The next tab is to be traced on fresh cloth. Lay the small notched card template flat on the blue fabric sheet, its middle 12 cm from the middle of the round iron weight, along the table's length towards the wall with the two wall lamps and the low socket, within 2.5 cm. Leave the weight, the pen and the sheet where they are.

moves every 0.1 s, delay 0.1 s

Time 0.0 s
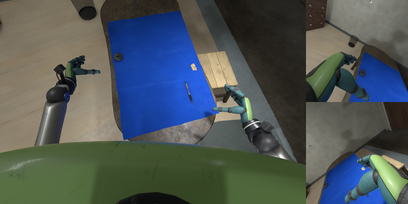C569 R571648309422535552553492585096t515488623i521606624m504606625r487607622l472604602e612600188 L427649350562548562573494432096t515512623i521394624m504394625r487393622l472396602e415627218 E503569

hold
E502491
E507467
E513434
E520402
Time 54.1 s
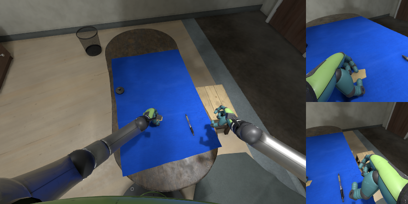C558 R573675333448582524543500590027t517518606i516576607m506543574r490541566l479539559e628601232 L508715353551586506511500401013t518479608i519445609m506457568r490460561l479460555e442630268 E503558

L500493500t499495497m500500497r500499497l500500498
L501490500
L500489500i502509495m500499497l500499499
L500489500
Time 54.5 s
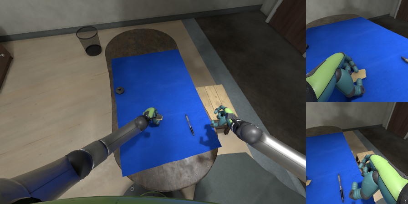C558 R573675333448582524543500590027t517518606i516576607m506543574r490541566l479539559e628601232 L508713352551586506511500401012t518478608i518445610m506457565r491460558l479460552e439630268 E503558

L500492500r499499499l500499499
hold
hold
L499499500r500498499l500499499
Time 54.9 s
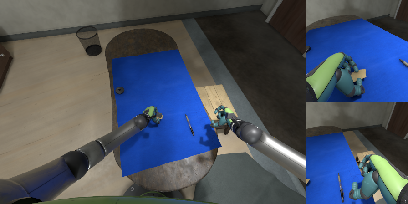C558 R573675333448582524543500590027t517518606i516576607m506543574r490541566l479539559e628601232 L508709352551586506511500401013t518478608i519444610m506456563r490459557l479459551e437630267 E503558

L494495502500498500500
L487491505500496500500
L477489509500493499500
L466489512500489500500
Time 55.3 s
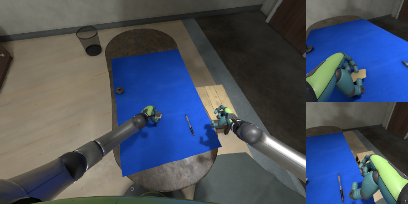C558 R573675333448582524543500590027t517518606i516576607m506543574r490541566l479539559e628601232 L505707353551586507514500401013t518477608i519444610m506456563r490457556l478458551e434630266 E503558

L459491515500487500500e483500493
L456494516500487500500
L456497517500487500500
L455499516500486500500
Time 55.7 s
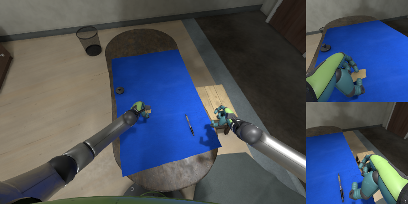C558 R573675333448582524543500590027t517518606i516576607m506543574r490541566l479539559e628601231 L489703360549586516531500405013t518477608i519444610m506456563r490457556l478458551e427630263 E503558

L454501516500486500500
L454503517500487500500e495498501
L456506517500487500500e497498504
L457508516501487500500e501498506
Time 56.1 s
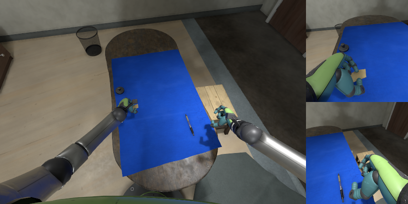C558 R573675333448582524543500590027t517518606i516576607m506543574r490541566l479539559e628601232 L468704367545586525550500413012t518477608i519444610m506456563r490457556l478458551e425630262 E503558

L462512514501488500500
L469514512500490501500
L477516509500493501500
L485516506500495500500
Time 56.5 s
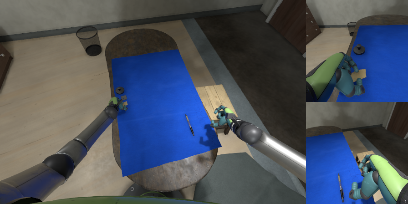C558 R573675333448582524543500590027t517518606i516576607m506543574r490541566l479539559e628601232 L451709374540585533564500423012t518477608i519444610m506456563r490457556l478458551e427629265 E503558

L492513502
L497509501
L498505500
hold
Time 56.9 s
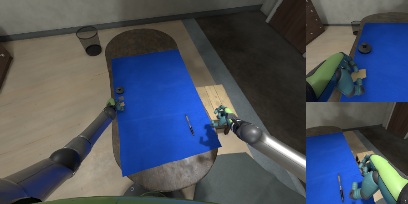C558 R573675333448582524543500590027t517518606i516576607m506543574r490541566l479539559e628601232 L447714375539585535567500426012t518477608i519444610m506456563r490457556l478458551e431628269 E503558

hold
hold
L501501500
L501502500
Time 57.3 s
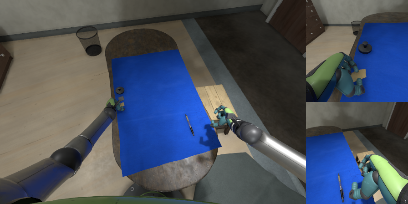C558 R573675333448582524543500590027t517518606i516576607m506543574r490541566l479539559e628601232 L447715375538585535567500426012t518477608i519444610m506456563r490457556l478458551e432628270 E503558

L500503500
L499505500
L500500500
L500499499
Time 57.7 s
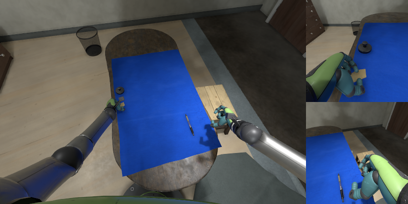C558 R573675333448582524543500590027t517518606i516576607m506543574r490541566l479539559e628601232 L447715376539585535567500426013t518478608i519445610m506456563r490457556l478458551e433628271 E503558

hold
hold
hold
hold
Lt499497499i500506497
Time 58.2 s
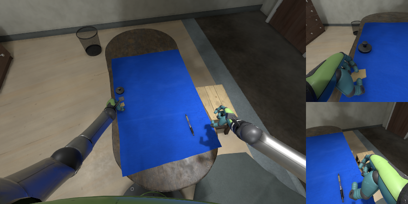C558 R573675333448582524543500590027t517518606i516576607m506543574r490541566l479539559e628601232 L447715375538585535567500426013t518478608i519444610m506456563r490457556l478458551e432628270 E503558

Lt500499500i500501500
Lt500501500i500499500
Lt500502499i501498499
Lt499503500i500497500
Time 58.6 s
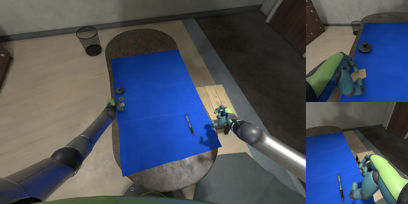C558 R573675333448582524543500590027t517518606i516576607m506543574r490541566l479539559e628601232 L447715375538585535567500426013t518478608i519444611m506456563r490457556l478458551e432628270 E503558

Lt499505499i499491499m500501504r500501502l500501501
Lt498510505i498483499m500501507r500502506l501502505
Lt498511510i498481498m500501507r500501505l500502504
Lt497508508i498487498m500500506r500501503l500500505
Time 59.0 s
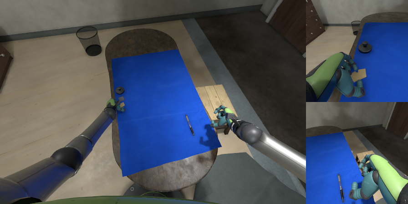C558 R573675333448582524543500590027t517518606i516576607m506543574r490541566l479539559e628601232 L447715375538585535567500426023t517483608i518435609m506457567r490458558l478459552e432628270 E503558

Lt498508507m500500504r500502504l500501504
Lt495508504m500500503l501501504
Lt495508504r500501503
Lt494509503r500500502
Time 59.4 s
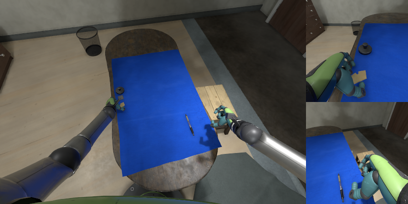C558 R573675333448582524543500590027t517518606i516576607m506543574r490541566l479539559e628601232 L447714376539585535567499426033t519487616i516422607m506457573r490460564l478461558e431628270 E503558

L501507497t493509502
Lt492508501r500499501
L500505497t491510505i499493511
L500501497t487517506i499487518
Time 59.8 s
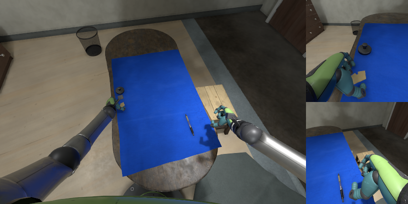C558 R573675333448582524543500590027t517518606i516576607m506543574r490541566l479539559e628601232 L447713376540585535567499426036t519491617i516422608m506457574r490460566l479461559e430628270 E503558

L500495496t490517505
L501487494
L498478493t497505499
L496468491502500500500t504495500
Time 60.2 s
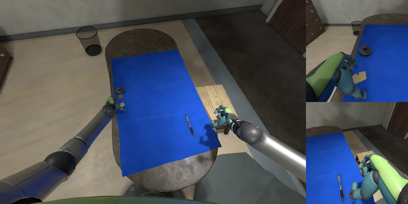C558 R573675333448582524543500590027t517518606i516576607m506543574r490541566l479539559e628601231 L447708375539585535567499426059t509507623i515409625m506457574r490460566l479461559e427629267 E503558

L494466486t505493501
L492467482502500498500t504493501e468498474
L490470479502500497500t502497501i500502500
L489476477502501497500t501494501i500507501m500500499r500500499l500499499
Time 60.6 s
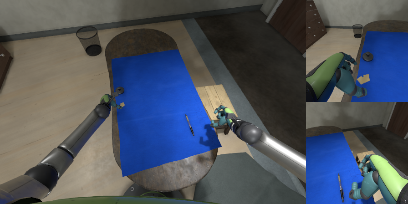C558 R573675333448582524543500590027t517518606i516576607m506543574r490541566l479539559e628601232 L444694368540584537568500427052t514500624i515409625m506457574r490460566l479461559e416629256 E503558

L490481478502501498500t500497500i500501500m500500501r500500501l500500501
L492488484t500497500i500503500m500499500r499500500l500499500
L495493490500500499500t500502499i500496499m500500501r500500501l500500501
Lt500501500i500497500
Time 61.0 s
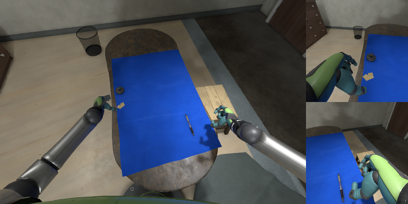C558 R573675333448582524543500590027t517518606i516576607m506543574r490541566l479539559e628601232 L440687360542582539567501426047t515496625i515413626m506456574r490460566l479461559e406628246 E503558

L499500498
hold
hold
L500500501
hold
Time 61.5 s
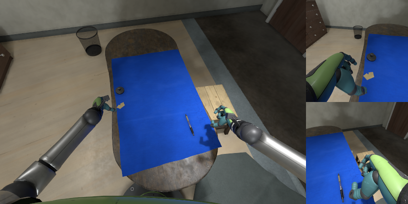C558 R573675333448582524543500590027t517518606i516576607m506543574r490541566l479539559e628601232 L439686359542582538567500426049t515497625i515409626m506457574r490460566l478461560e405627245 E503558

hold
hold
hold
hold
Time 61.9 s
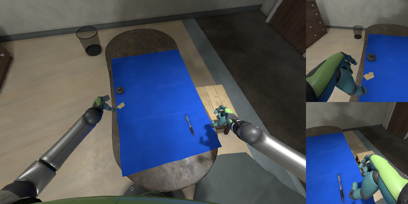C558 R573675333448582524543500590027t517518606i516576607m506543574r490541566l479539559e628601232 L439686360542582538567500426049t515497625i515409626m506457574r490460566l478461560e405627245 E503558

hold
hold
hold
hold
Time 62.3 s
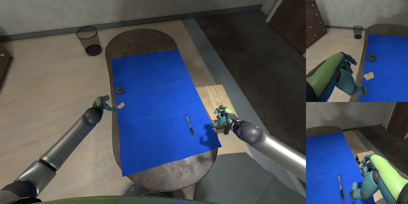C558 R573675333448582524543500590027t517518606i516576607m506543574r490541566l479539559e628601232 L439686360542582538567500426049t515497625i515409626m506457574r490460566l478461560e405627245 E503558

done
